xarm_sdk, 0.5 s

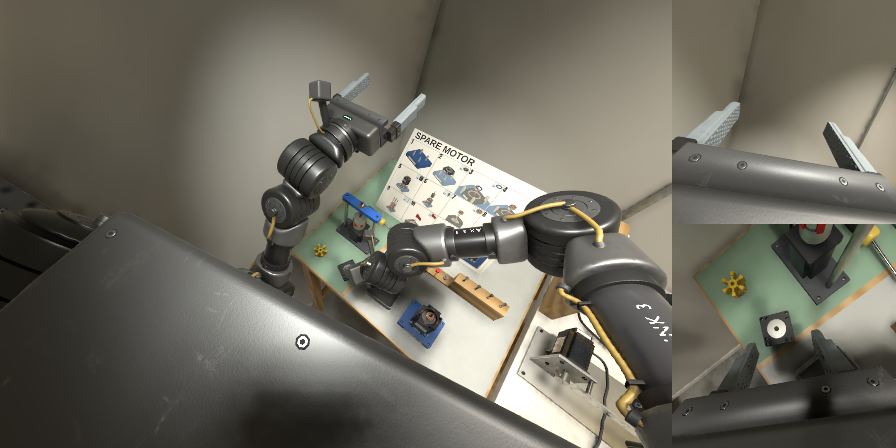R 393 95 87, 29 34 -89, 76 -65 0, 70. L 544 139 522, 93 -30 20, -32 -95 7, 110. Base. Camera 112 31 771, 48 24 -85, 44 -90 0
right.set_servo_cartesian([393.3, 95.4, 86.7, -179.9, -26.8, 49.2])
right.set_gripper_position(539)
left.set_servo_cartesian([543.9, 138.6, 521.8, 19.9, -77.5, 142.1])
left.set_gripper_position(850)
base.move(0.0, 0.0, 0.0)

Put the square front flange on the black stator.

right.set_servo_cartesian([400.3, 125.4, 45.5, -180.0, -32.9, 49.8])
left.set_servo_cartesian([544.0, 138.1, 521.8, 19.6, -77.5, 142.3])
